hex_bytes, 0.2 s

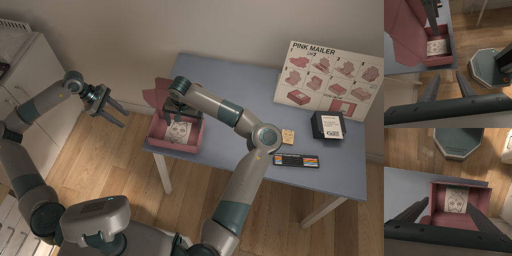R -63 1076 648, 1 100 2, -97 0 26, 122. L -324 1067 680, 55 82 -12, -22 0 -98, 50. Base. Camera 1207, -2 86 51, 100 3 0

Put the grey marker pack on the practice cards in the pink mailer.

7C85A48037F48099B60BB8058028008008008009BD800800800
